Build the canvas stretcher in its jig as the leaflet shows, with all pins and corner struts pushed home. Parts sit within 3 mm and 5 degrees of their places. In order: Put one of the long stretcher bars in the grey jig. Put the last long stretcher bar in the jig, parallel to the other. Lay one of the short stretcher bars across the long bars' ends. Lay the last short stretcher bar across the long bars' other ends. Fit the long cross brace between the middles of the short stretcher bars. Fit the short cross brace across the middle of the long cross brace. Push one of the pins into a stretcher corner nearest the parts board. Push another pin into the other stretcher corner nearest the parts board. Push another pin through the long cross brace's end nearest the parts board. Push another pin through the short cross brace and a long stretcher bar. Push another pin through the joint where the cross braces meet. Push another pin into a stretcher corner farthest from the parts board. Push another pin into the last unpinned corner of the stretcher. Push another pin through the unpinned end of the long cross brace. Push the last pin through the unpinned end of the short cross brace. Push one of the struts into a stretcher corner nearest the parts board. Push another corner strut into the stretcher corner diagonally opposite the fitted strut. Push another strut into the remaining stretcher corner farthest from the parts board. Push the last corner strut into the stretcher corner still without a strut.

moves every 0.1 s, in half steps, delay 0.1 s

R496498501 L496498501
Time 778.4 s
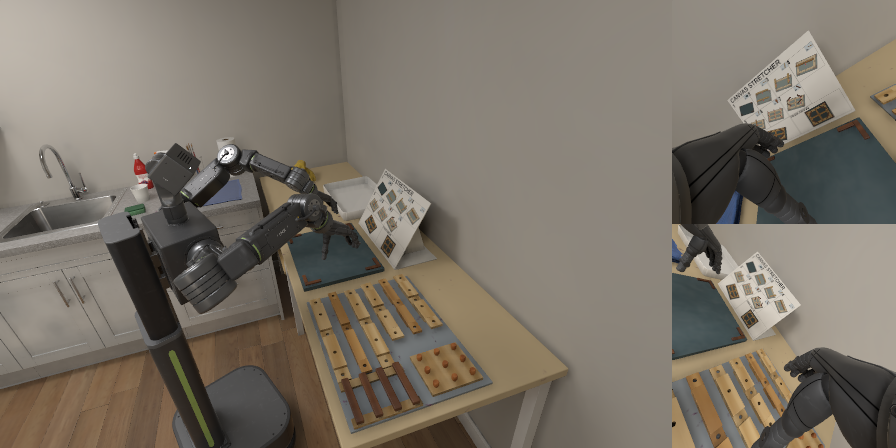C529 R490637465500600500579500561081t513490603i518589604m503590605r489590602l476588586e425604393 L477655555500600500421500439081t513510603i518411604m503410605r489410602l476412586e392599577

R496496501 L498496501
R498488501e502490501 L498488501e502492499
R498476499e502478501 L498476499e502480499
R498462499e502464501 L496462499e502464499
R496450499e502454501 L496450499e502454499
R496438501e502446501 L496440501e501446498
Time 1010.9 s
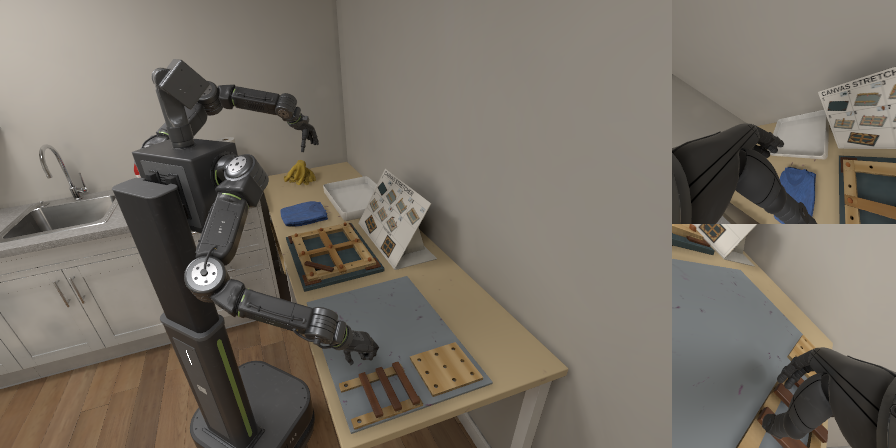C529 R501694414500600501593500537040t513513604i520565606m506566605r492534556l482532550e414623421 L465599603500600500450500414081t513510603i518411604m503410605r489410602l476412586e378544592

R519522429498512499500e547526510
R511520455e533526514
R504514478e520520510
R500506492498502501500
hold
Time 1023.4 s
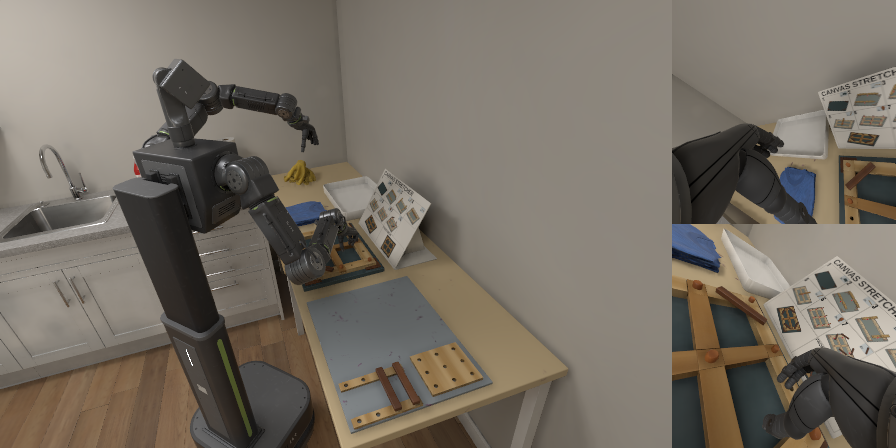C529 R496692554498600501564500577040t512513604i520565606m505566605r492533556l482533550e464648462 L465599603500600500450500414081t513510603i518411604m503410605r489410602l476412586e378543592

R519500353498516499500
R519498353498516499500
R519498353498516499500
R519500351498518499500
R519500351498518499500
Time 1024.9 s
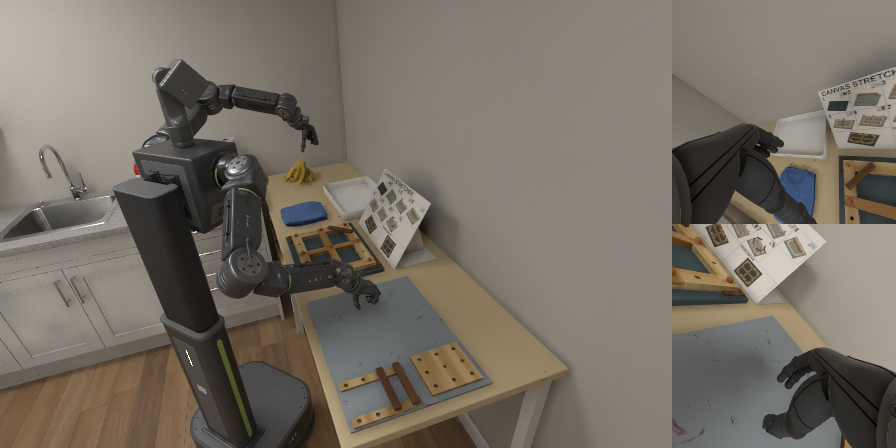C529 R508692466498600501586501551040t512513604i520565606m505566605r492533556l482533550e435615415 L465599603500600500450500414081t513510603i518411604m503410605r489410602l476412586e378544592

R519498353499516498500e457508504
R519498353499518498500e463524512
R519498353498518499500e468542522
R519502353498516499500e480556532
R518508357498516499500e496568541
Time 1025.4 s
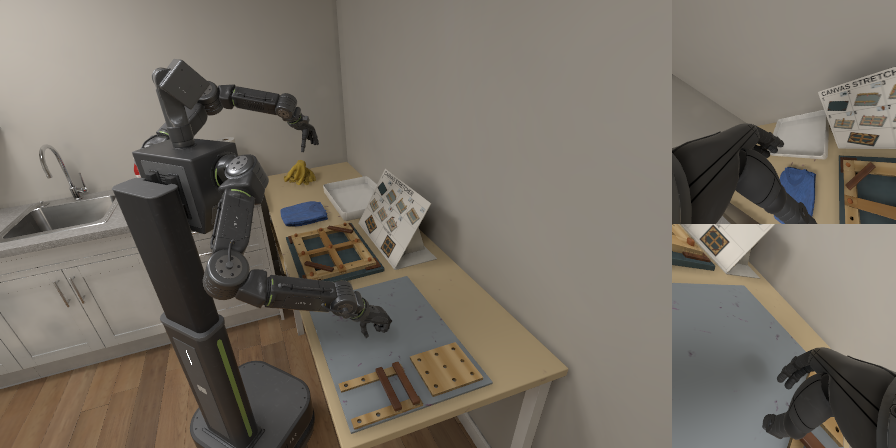C529 R513692436499600501591500541040t512513604i520565606m505566605r492533556l482533550e426617416 L465599603500600500450500414081t513510603i518411604m503410605r489410602l476412586e378544592

R516516361498516499500e517568542
R514522377498514499500e531554534
R510526397498512499500e542532521
R508524425498508499500
R504520451498506499500
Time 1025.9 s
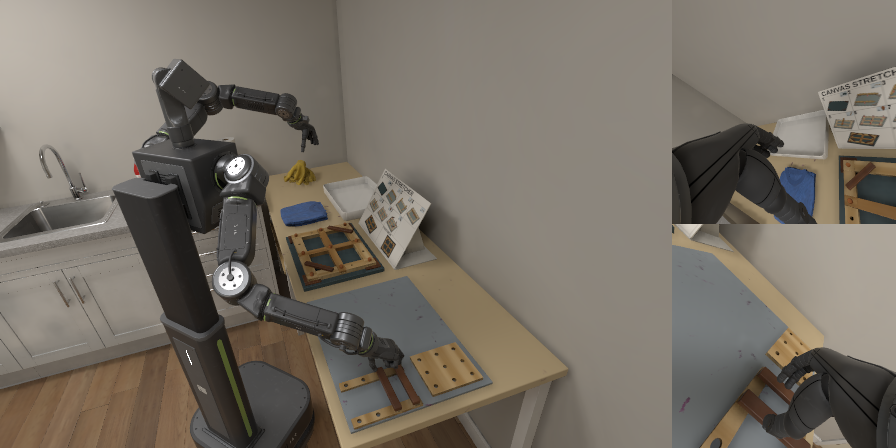C529 R517695410500600501595500531040t512513604i520565606m505566605r492533556l482533550e429628423 L465599603500600500450500414081t513510603i518411604m503410605r489410602l476412586e378544592

R504512474
hold
hold
R498498499
hold
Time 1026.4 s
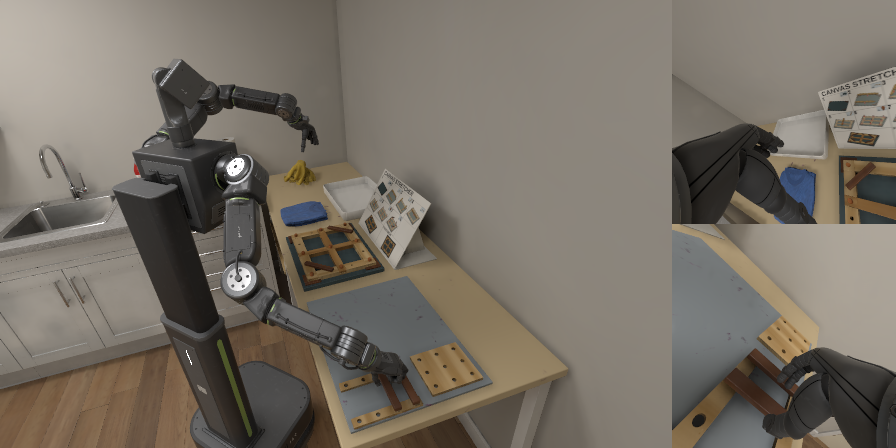C529 R517698403500600500596500529040t512513604i520565606m505566605r492533556l482533550e433629423 L465599603500600500450500414081t513510603i518411604m503410605r489410602l476412586e378544592

hold
R498516501t500506500i500494500m500494500
R497534503t500511500i500488500m500489500
R497542503t500502500i500498500m500498500
R497538503t501507499i500497499m500497499r500501499l500500499
R498524501t500503500i500496500m500495500r499500500l501500500
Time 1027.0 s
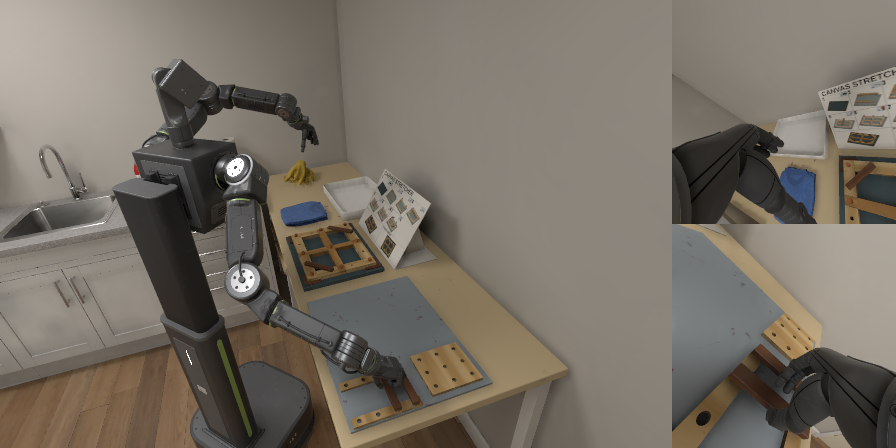C529 R517703403500600500596500529027t512519605i520559606m505560605r492533555l482533550e434631425 L465599603500600500450500414081t513510603i518411604m503410605r489410602l476412586e378544592

R498512499t500504500i500495500m500495500
Rt500501500i500498500m500498500
Rt500505499i500498499m500498499
Rt501509498i499496499m500496499r500500498l500500498
Rt501512497i499494498m500495498
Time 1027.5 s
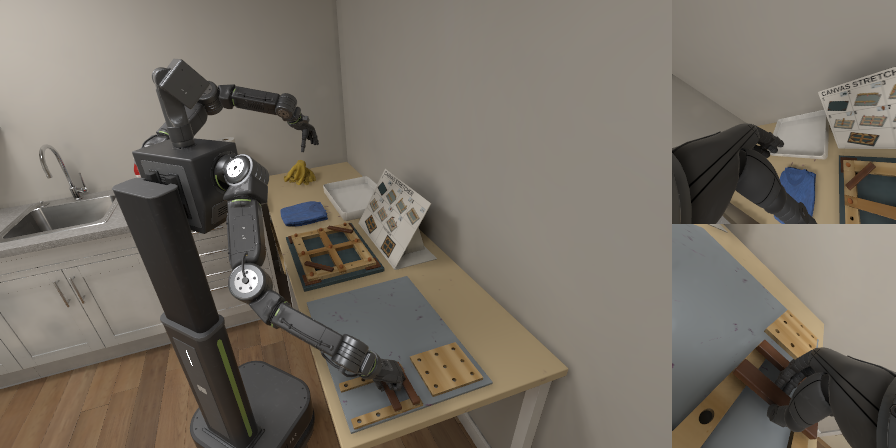C529 R517705404500600500596500529018t513524604i520554605m505555605r491533555l482533550e436632426 L465599603500600500450500414081t513510603i518411604m503410605r489410602l476412586e378544592

Rr500500497l501500498
Ri499494498m500495498l501500498
R498494499r500500498
R499488498r500500498l500500498
R498476499r500500498l500500498
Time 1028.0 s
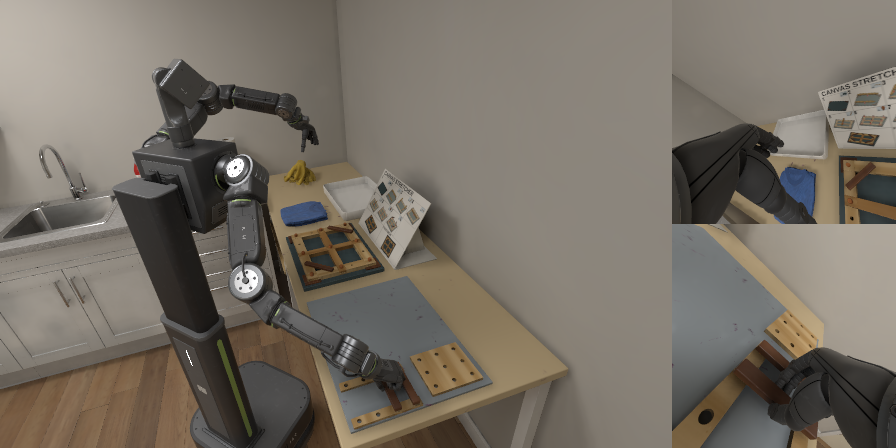C529 R517705404500600500596500529016t513525604i520554605m505554605r491533552l482533547e436632426 L465599603500600500450500414081t513510603i518411604m503410605r489410602l476412586e378544592

R497462503
R494450519500494500500r500501498l500501498
R490440547500484500500
R485440579500474500500
R480446609502464501500i500495499r500501498l500501499e456500500
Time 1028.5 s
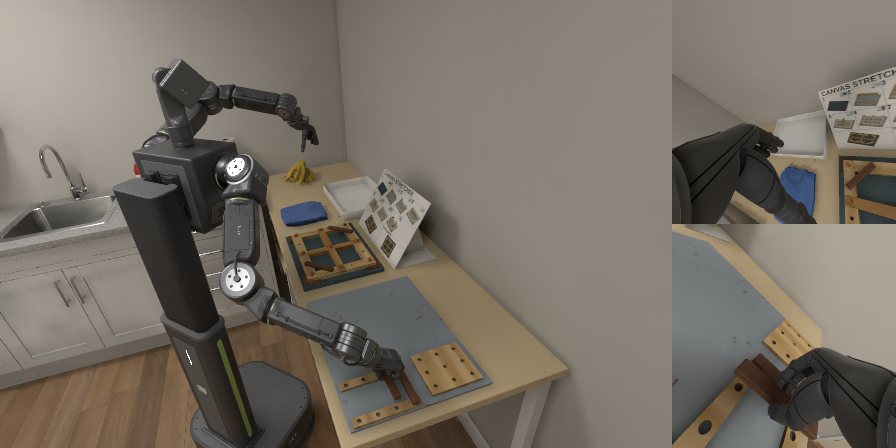C529 R517697407500600499594500533016t513525604i520554605m505554605r492534549l482534544e432629424 L465599603500600500450500413081t513510603i518411604m503410605r489410602l476412586e378544592

R478460629502458501500e462512509
R475474641502454501500
R472486644502452501500
R469494645502452501500
R467498645502450501500
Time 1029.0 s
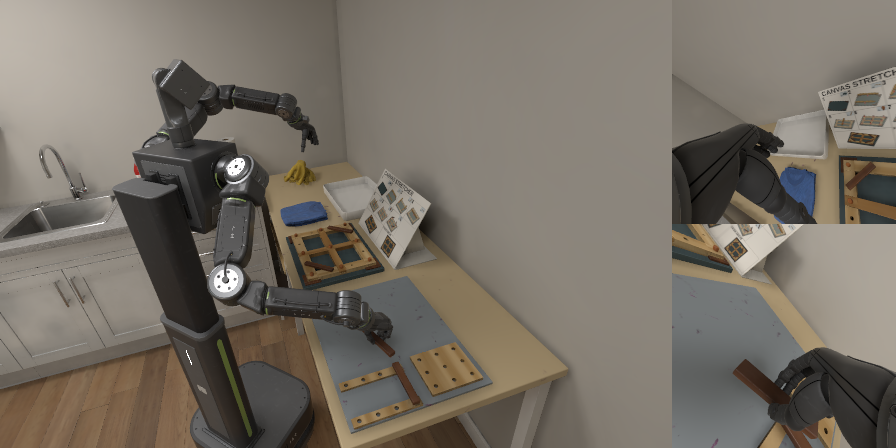C529 R513690433500600499581501559016t513525604i520554605m505554605r492535547l482535543e424630424 L465599603500600500450500413081t513510603i518411604m503410605r489410602l476412586e378544592

R465498646502450501500
R463498645502450501500
R461498645504450501500
R459500644504450501500
R459498644502450501500
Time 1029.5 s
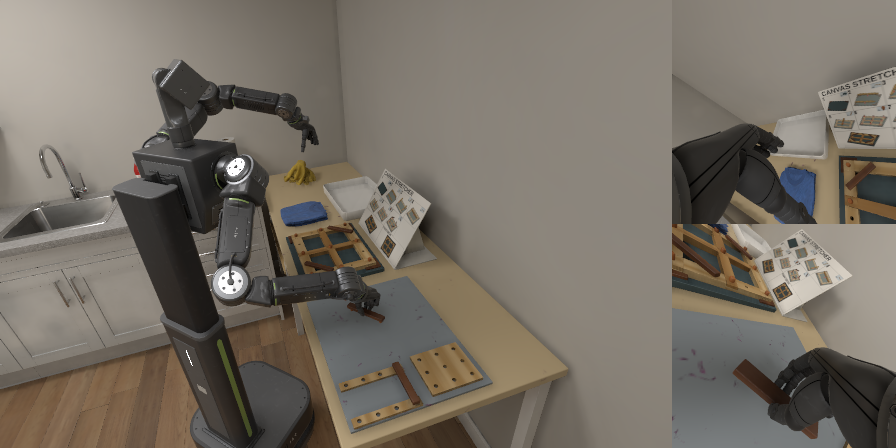C529 R506690462500600499557501582016t513525604i520554605m505554605r492535547l482535543e424632426 L465599603500600500450500413081t513510603i518411604m503410605r489410602l476412586e378544592

R457498644502452501500
R455498643502450501500
R454498641502450501500
R452498640502450501500
R448498639502450501500
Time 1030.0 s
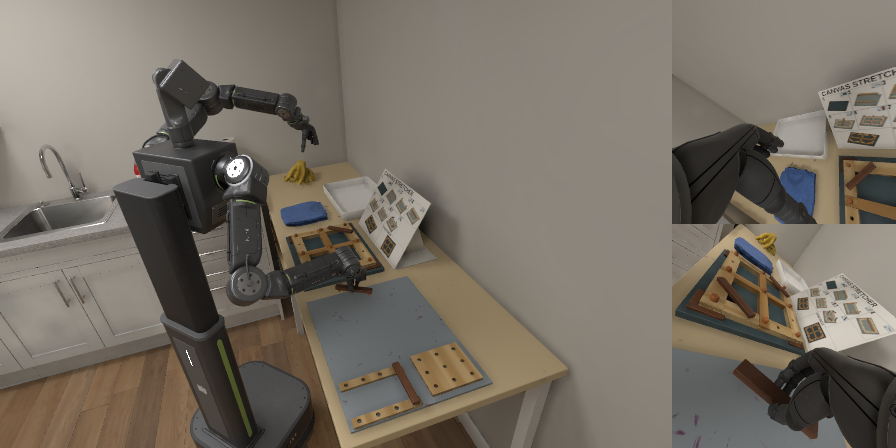C529 R498690491500600499526501597016t513525604i520554605m505554605r492535547l482535543e431636429 L465599603500600500450500414081t513510603i518411604m503410605r489410602l476412586e378544592

R448498641502452501500
R446498640502450501500
R444496638502450501500
R443498635502450501500
R441498635502450501500
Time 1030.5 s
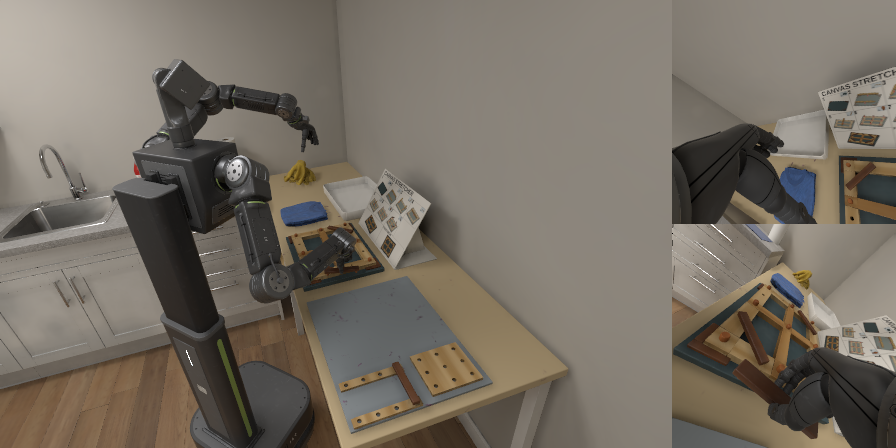C529 R488690519500600499492501600016t513525604i520554605m505554605r492535547l482535543e445642437 L465599603500600500450500414081t513510603i518411604m503410605r489410602l476412586e378544592

R439498636502452501500e579526590
R439496636502450499500e588516597
R437496634501452498500e588510605
R435496633500450500500e582506616
R433496632500452500500e573504626
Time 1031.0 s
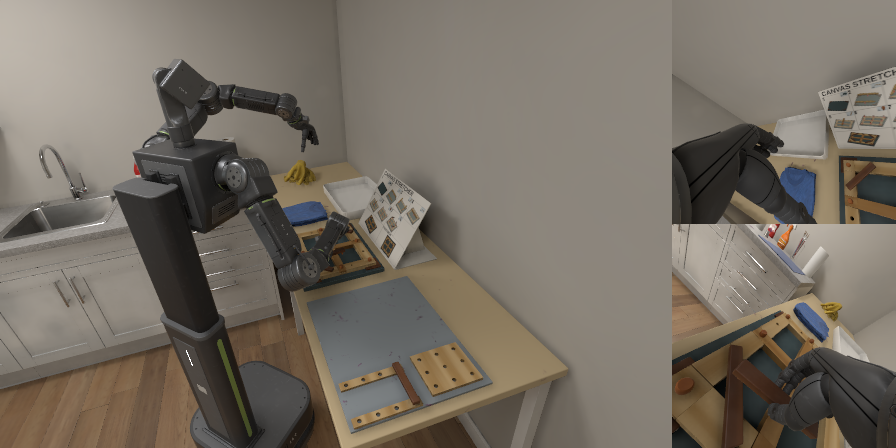C529 R476690546500600500459500591016t513525604i520554605m505554605r492535547l482535543e461646455 L465599603500600500450500414081t513510603i518411604m503410605r489410602l476412586e378543592

R431496632502450501500e564496636
R430496629502452501500e554490641
R430498629502452501500e541486648
R429498627502452501500e529480655
R429500627502452501500e509478659
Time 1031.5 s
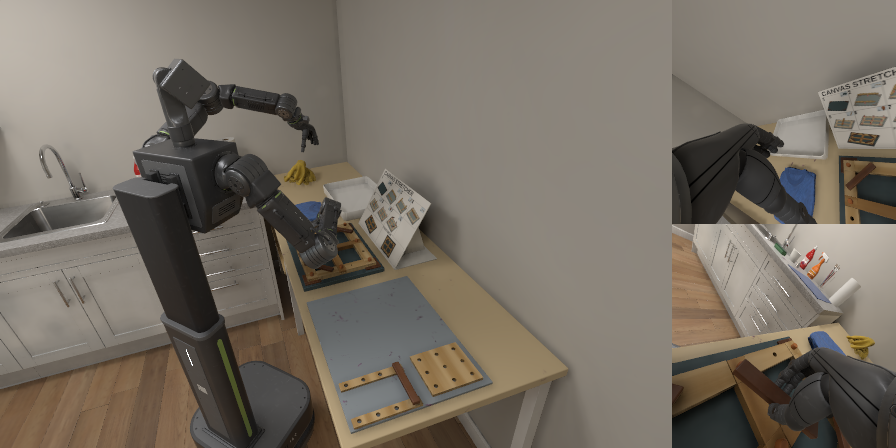C529 R462691573500600499431500573016t513525604i520554605m505554605r492535547l482535543e474646481 L465599603500600500450500413081t513510603i518411604m503410605r489410602l476412586e378543592

R432504617502456499500e499470652
R438508605502460499500e484472637
R451512581502468499500e476476610
R464512558502478499500
R478510533
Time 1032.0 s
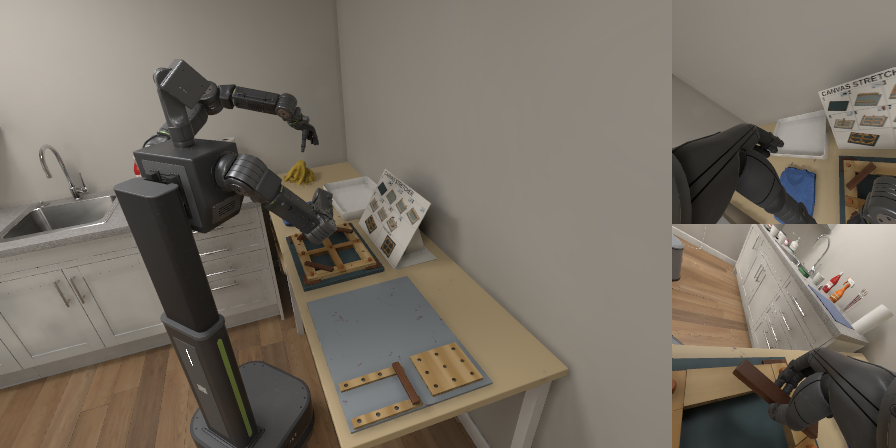C529 R450693594500600500414500551016t513525604i520554605m505554605r492535547l482535543e473641510 L465599603500600500450500414081t513510603i518411604m503410605r489410602l476412586e378543592

R487506515501494498500
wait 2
R498498499
hold
R498500499
R496508499499500502500
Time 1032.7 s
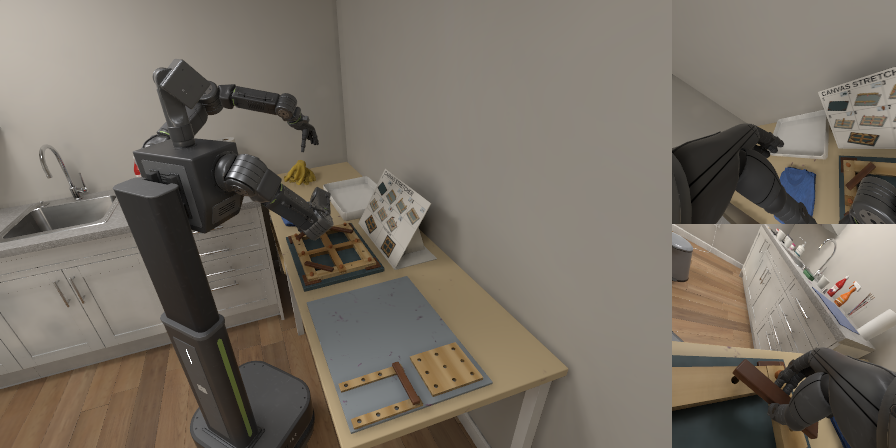C529 R448694597500600500412500547016t513525604i520554605m505554605r492535547l482535543e471640516 L465599603500600500450500414081t513510603i518411604m503410605r489410602l476412586e378543592

R496518499
R496520499
R496516499
R496510499
R497508497
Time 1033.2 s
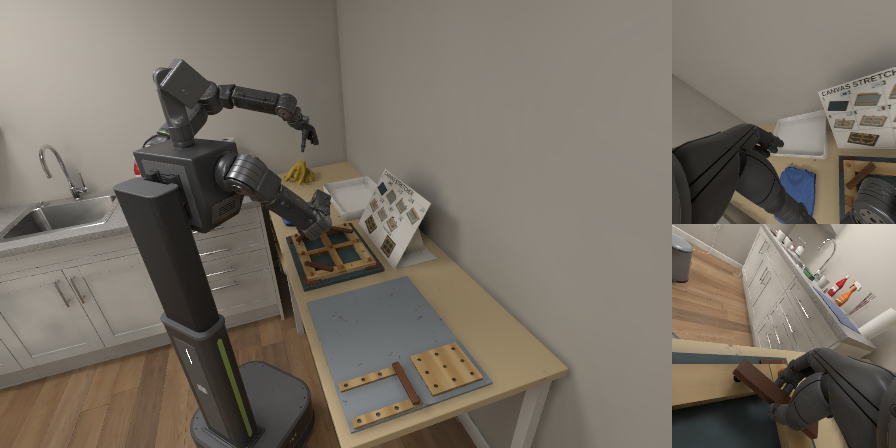C529 R448697597499600499412500547016t513525604i520554605m505554605r492535547l482535543e469641516 L465599603500600500450500414081t513510603i518411604m503410605r489410602l476412586e378543592

R499508498
R499508498
hold
hold
hold
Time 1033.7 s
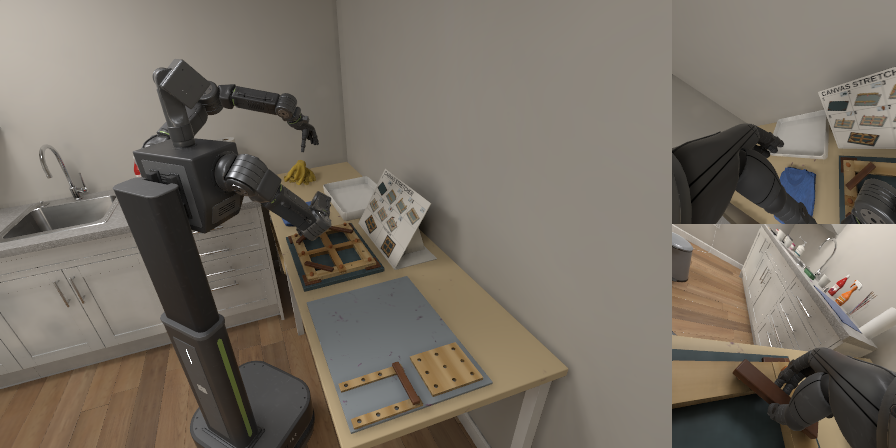C529 R448699597499600499412500547016t513525604i520554605m505554605r492535547l482535543e469641516 L465599603500600500450500414081t513510603i518411604m503410605r489410602l476412586e378543592

hold
R498504499t502515495i499492498m500493498r500501500
R498508499t502516494
R498510499t502517494i498491497m499492497
R496510499r500501499
hold
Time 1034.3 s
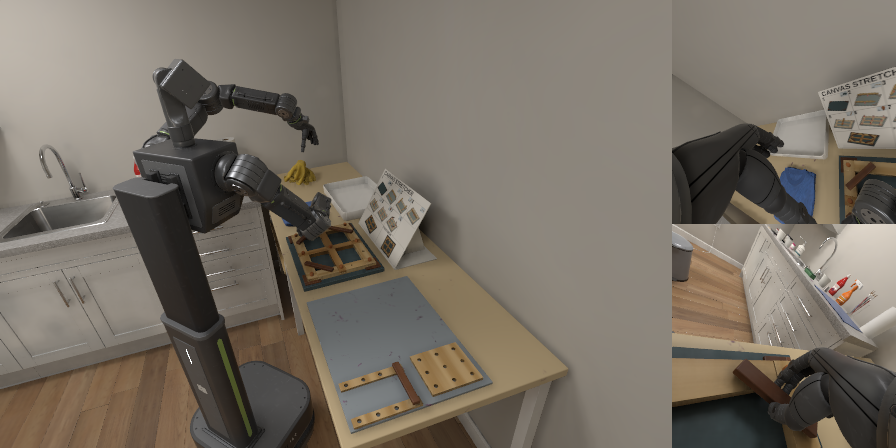C529 R448700597499600499412500547015t513526604i520554605m505554605r492536547l482535543e468641517 L465599603500600500450500414081t513510603i518411604m503410605r489410602l476412586e378543592

hold
R499500498
hold
hold
hold
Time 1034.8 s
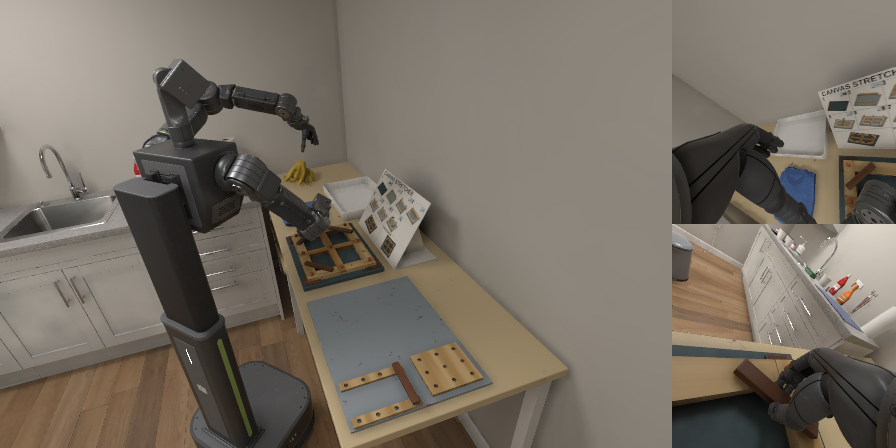C529 R448701597499600499412500547015t513526604i520554605m505554605r492536547l482535543e468641517 L465599603500600500450500414081t513510603i518411604m503410605r489410602l476412586e378543592

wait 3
R501500498498500499500t501508498i500495499m500496499
Rt501500500i500499500m500499500
R501498498t500499500i500501500m500501500
R501496498t500499500i500502500m500502500
R501490498t500498500i500502500m500502500
R501482498t500497500i500502500m500502500
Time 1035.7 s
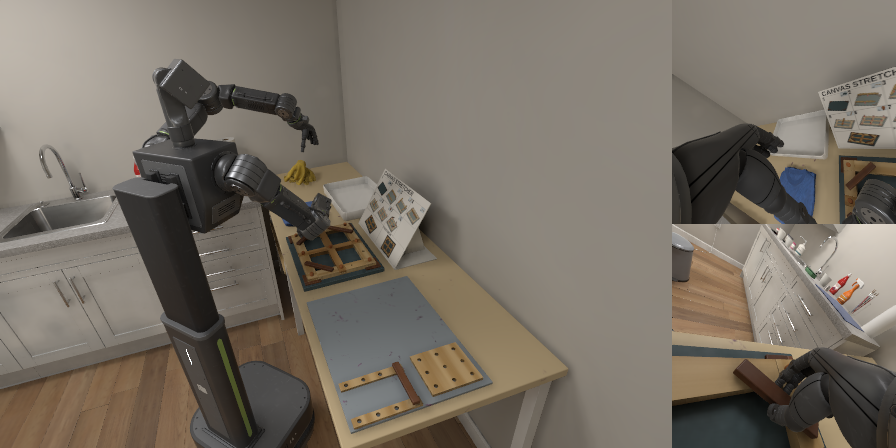C529 R448701597499600499412500547019t513524604i520556605m505556605r492536547l482535543e468641517 L465599603500600500450500414081t513510603i518411604m503410605r489410602l476412586e378543592

R504470495500502500500t500491500i500508500m500508500r500499503l500500501
R510462486500504500500t500491500i500509500m500509500l501498503
R531460467500514500500t500493500r500498506l501498504
R552464445500524500500r500500503l500499502
R576476420500534500500m501501500r500500503l500500501
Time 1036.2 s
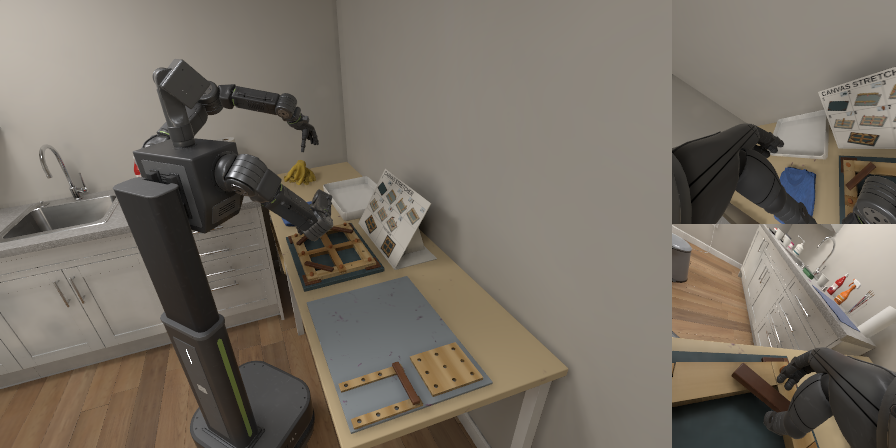C529 R450695596499600499413500549037t513515604i520565606m505565605r492535550l482533546e471641514 L465599603500600500450500414081t513510603i518411604m503410605r489410602l476412586e378543592

R589486403500540500500r500500502l500500501
R597494391500544500500
R598498387498546499500r500500502l500500501
R595500384498546499500l500500501
R593500384498546499500r500499501l500500501
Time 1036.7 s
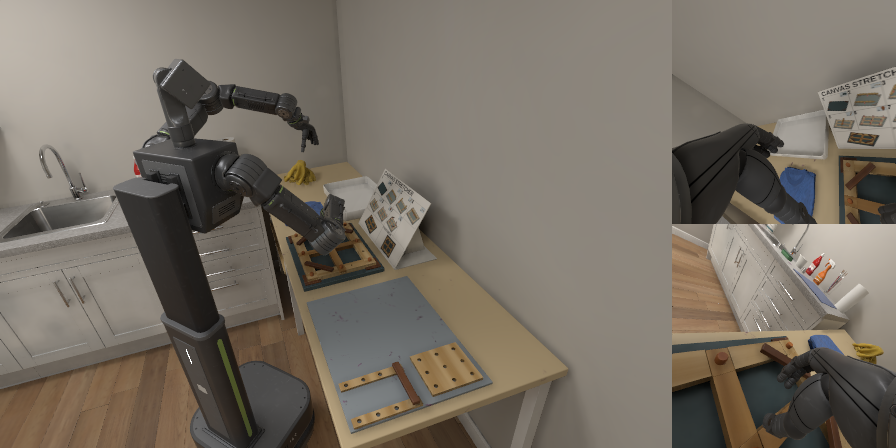C529 R467692577499600499429500571039t513514604i520566606m506566605r492534554l482533548e481640490 L465599603500600500450500414081t513510603i518411604m503410605r489410602l476412586e378543592

R590500381499546498500l500500501
R588500378501548498500l501500502
R585500375501548498500
R581500374500548500500
R580500372498548499500
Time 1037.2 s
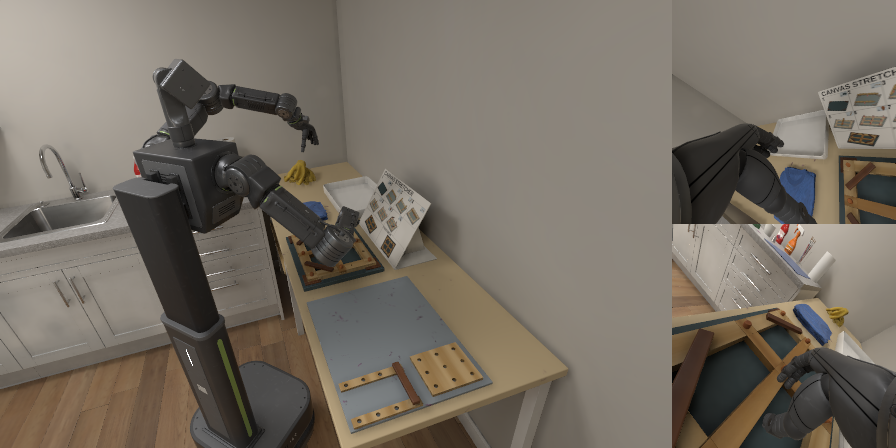C529 R486693554499600500456500590040t513514604i520566606m506566605r492534555l482533550e486632463 L465599603500600500450500414081t513510603i518411604m503410605r489410602l476412586e377543592

R576500370498548499500
R572498369498548499500
R568498370499548498500
R564498369499548498500
R560500368501548498500e473434429
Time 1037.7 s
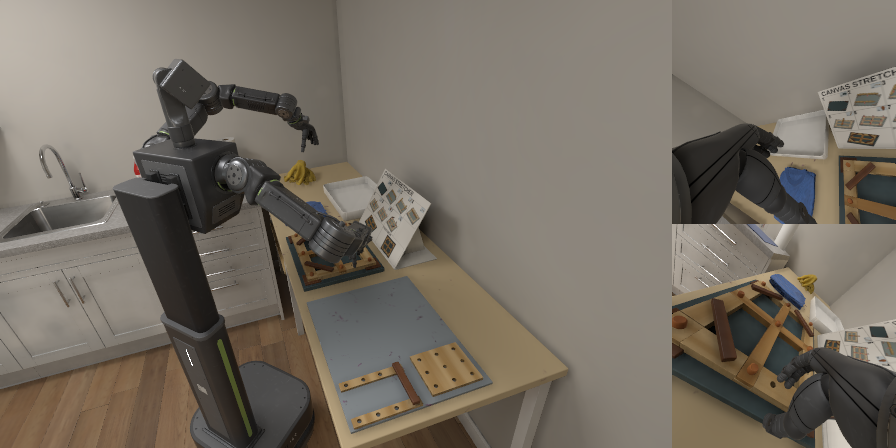C529 R502693527499600499489500599040t513514604i520566606m506566605r492534555l483533550e487613443 L465599603500600500450500414081t513510603i518411604m503410605r489410602l476412586e377543592

R557500365500548500500e434484420
R556498360498550499500e396528415
R554498353499550498500e372554420
R551498350497550497500e364564437
R545502349499550498500e367568456
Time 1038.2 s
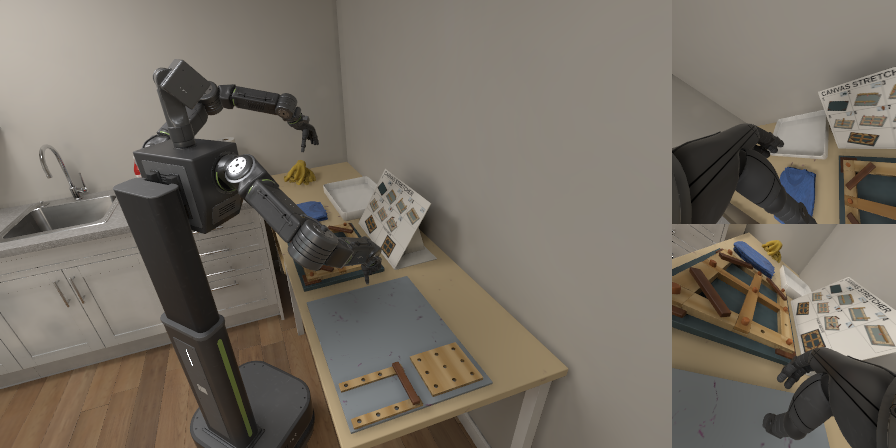C529 R514692501499600500522500598040t513514604i520566606m506566605r492534555l483533550e474609427 L465599603500600500450500414081t513510603i518411604m503410605r489410602l476412586e377543592

R541502349498550499500e375572477
R536502350498550499500e385572495
R532504351498550499500e400568508
R526504349498550499500e422548508
R522506350498550501500
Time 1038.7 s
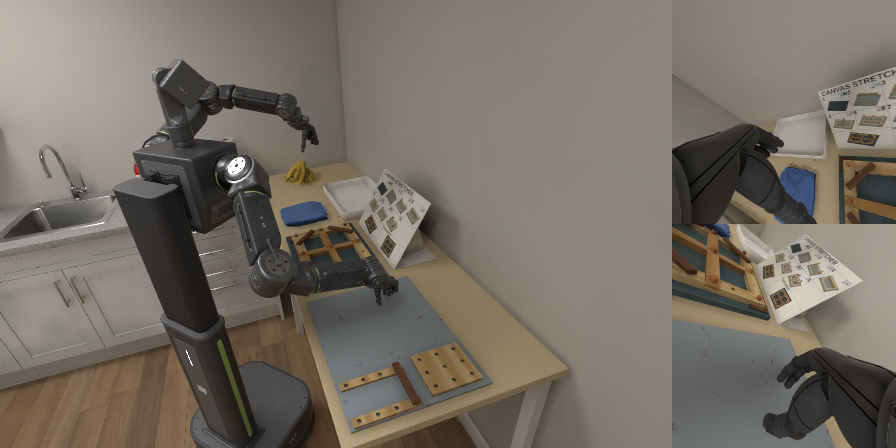C529 R523692472500600500554500584040t513514604i520566606m506566605r492534555l483533550e450623422 L465599603500600500450500414081t513510603i518411604m503410605r489410602l476412586e378544592

R518504349499548502500
R515504350500548500500
R514502350500548500500e475514505
R510506348498548499500e483518509
R507512352498548499500
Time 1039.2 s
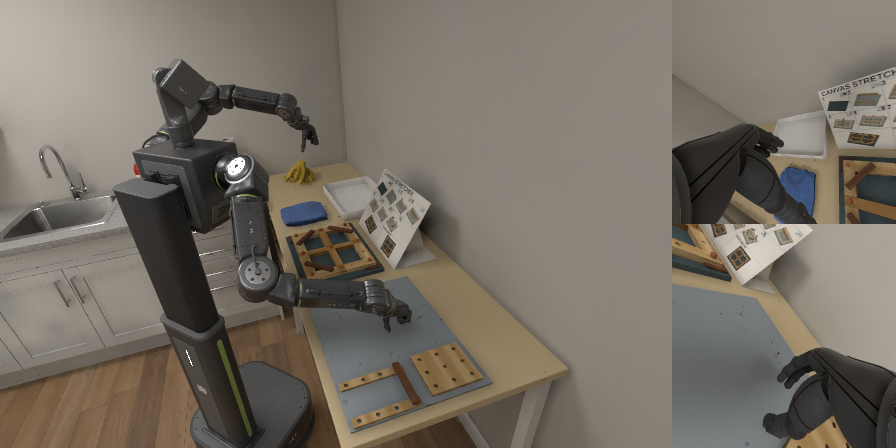C529 R528692442500600501578500562040t513514604i520566606m506566605r492534555l483533550e441625422 L465599603500600500450500414081t513510603i518411604m503410605r489410602l476412586e378544592

R502520354498546499500
R500526368500542500500
R496528388499534502500
R495526419499526502500
R493522446498518501500
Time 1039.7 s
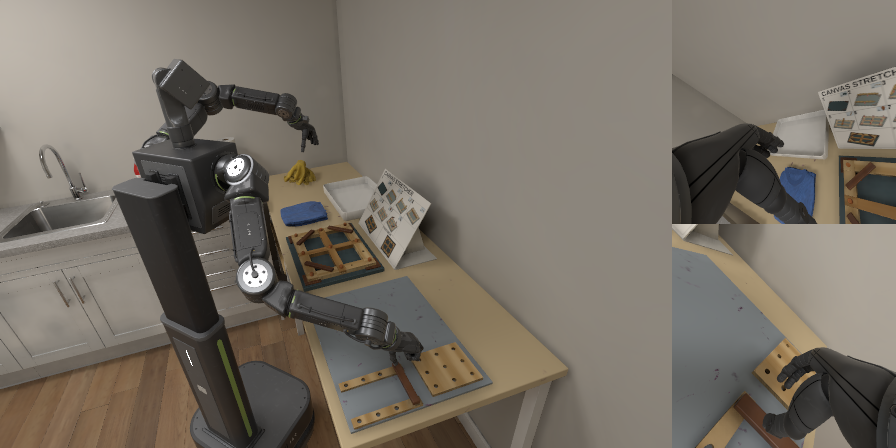C529 R530695414500600501593500536040t513514604i520566606m506566605r492534555l483533550e442628423 L465599603500600500450500414081t513510603i518411604m503410605r489410602l476412586e378544592

R494516471
hold
hold
hold
hold
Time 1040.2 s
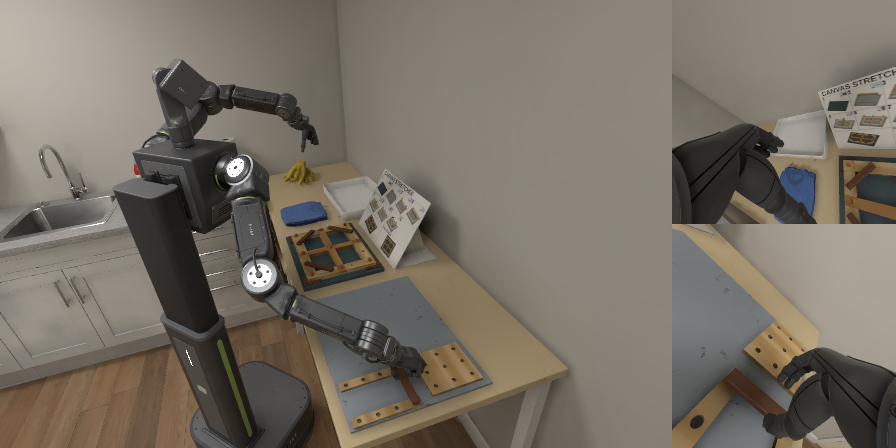C529 R530698407500600500596500529040t513514604i520566606m506566605r492534555l483533550e444628424 L465599603500600500450500414081t513510603i518411604m503410605r489410602l476412586e377544592

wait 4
R498498501
hold
hold
hold
R494514500501500498500t500502501i500497500m500497500
R494528500t500508501i500491500m500491500
R494538500t500506500i500493500m500493500
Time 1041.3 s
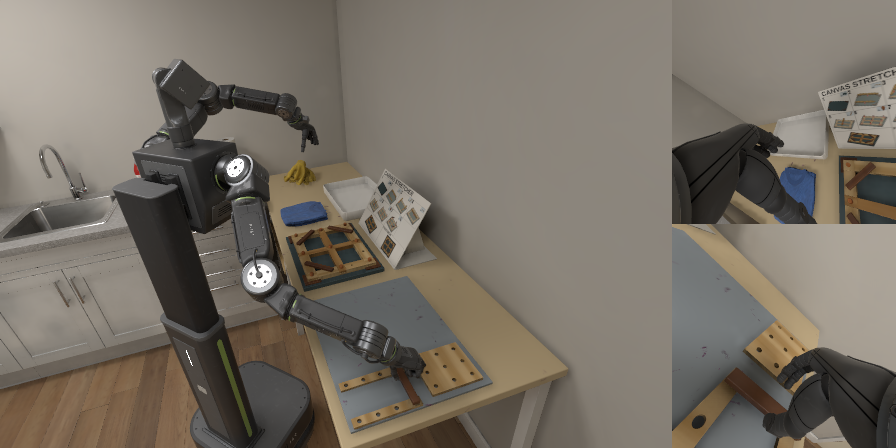C529 R529700407500600500596500529037t513515605i520564606m506564605r492534555l483533550e444629424 L465599603500600500450500414081t513510603i518411604m503410605r489410602l476412586e378544592

R496534501t500506499i500497499m500497499l500500499
R498524501i500497500m500498500
Rt500504500i500495500m500495500
Ri500496500
Rt500501500i500499500m500499500l500500501
